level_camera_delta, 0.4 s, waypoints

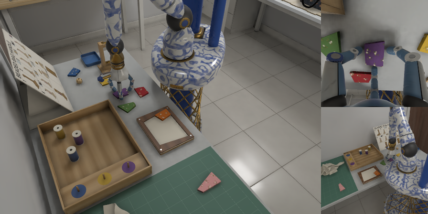R -186 794 917, 1 100 0, -6 0 100, 65, tips 0 -40 147, 35 20 146, -35 20 147. Base. Camera 808, 0 70 71, 100 0 0

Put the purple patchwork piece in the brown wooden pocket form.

R500500500500500500470t500514500i490494500m511494500
